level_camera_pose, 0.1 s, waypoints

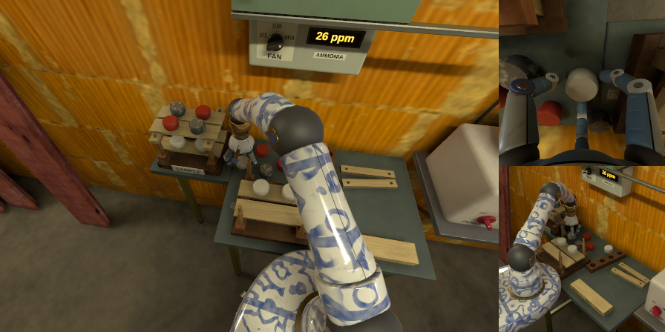R -28 728 535, 0 100 -1, -74 0 67, 61, tips 0 -37 147, 34 19 147, -33 19 146. Base. Head 18 55. Camera 1556, 0 82 57, 100 0 0
R493682384500600499426500567061t500500500i500500500m500500500 B500500500 E500500

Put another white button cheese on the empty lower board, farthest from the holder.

R493683384500600499426500567054t500504500i497498500m503497500
